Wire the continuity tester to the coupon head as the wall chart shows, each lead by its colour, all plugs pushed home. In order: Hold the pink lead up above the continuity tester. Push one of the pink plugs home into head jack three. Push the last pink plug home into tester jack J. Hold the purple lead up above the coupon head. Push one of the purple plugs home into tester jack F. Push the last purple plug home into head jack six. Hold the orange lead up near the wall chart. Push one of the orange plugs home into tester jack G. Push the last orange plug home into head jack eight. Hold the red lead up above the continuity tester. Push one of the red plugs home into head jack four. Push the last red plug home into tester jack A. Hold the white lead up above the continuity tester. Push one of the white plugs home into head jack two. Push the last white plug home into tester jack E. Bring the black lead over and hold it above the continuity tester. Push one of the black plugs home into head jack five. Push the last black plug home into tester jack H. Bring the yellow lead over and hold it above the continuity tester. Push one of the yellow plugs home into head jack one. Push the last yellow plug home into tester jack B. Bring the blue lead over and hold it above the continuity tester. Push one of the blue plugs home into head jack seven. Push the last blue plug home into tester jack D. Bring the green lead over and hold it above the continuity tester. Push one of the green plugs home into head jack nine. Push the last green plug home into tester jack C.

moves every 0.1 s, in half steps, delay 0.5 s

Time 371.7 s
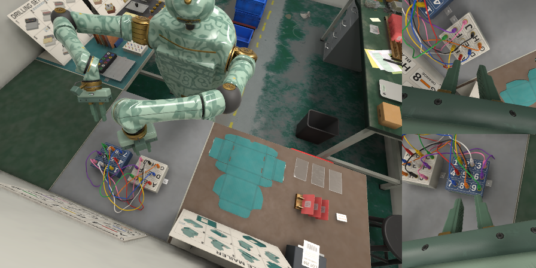C564 R405673347504579439400500494021e363630442 L459665310495598482597509524030e531617337

L518512519475548502500
L518512519475548502500
L518512519474548503500
L518512519474546503500
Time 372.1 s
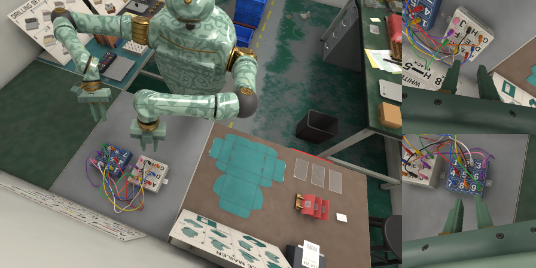C564 R405673347504579439400500494021e363630442 L462668314486594468599512490030e544618334

L514510518479538501500
L509506513487528500500
L506504507491518500500
hold
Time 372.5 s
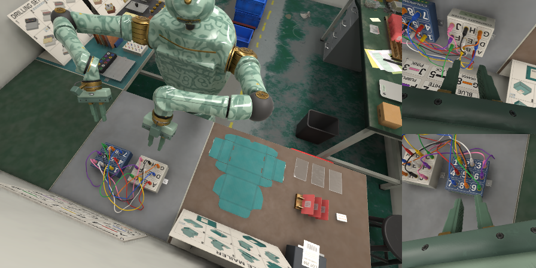C564 R405673347504579439400500494021e363630442 L466671318468585457585507448030e556620333

L501500503
hold
hold
hold
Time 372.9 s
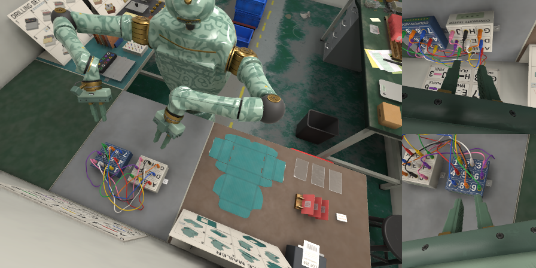C564 R405673347504579439400500494021e363630442 L469672321457579456571500430030e563622333

hold
hold
hold
hold
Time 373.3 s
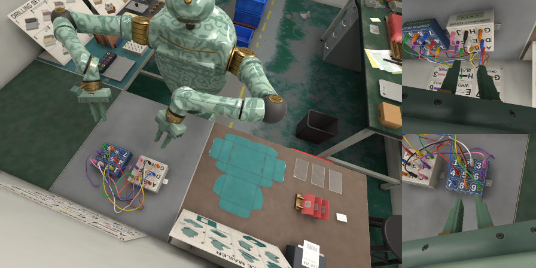C564 R405673347504579439400500494021e363630442 L469673321457579456571499430030e563622333

hold
hold
hold
hold
